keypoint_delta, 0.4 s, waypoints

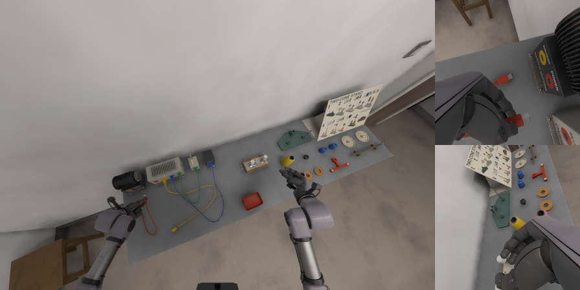R 307 653 171, -53 43 73, 80 53 28, 22, tips 15 28 124, 22 66 125, 5 65 125, -11 40 66, -27 38 59. L -404 852 57, 49 65 58, 57 -74 35, 6, tips 15 -36 124, 21 -56 126, 5 -57 125, -12 -43 56, -28 -40 50. Base. Head 0 65. Camera 938, 0 91 42, 100 0 0

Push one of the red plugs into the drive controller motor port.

R500500500504502502497497499t500499500i500500500m500500500r500500500l500500499 L520563525543409510564409522t506464481i498521490m500517491r500500500l500500500 E500500
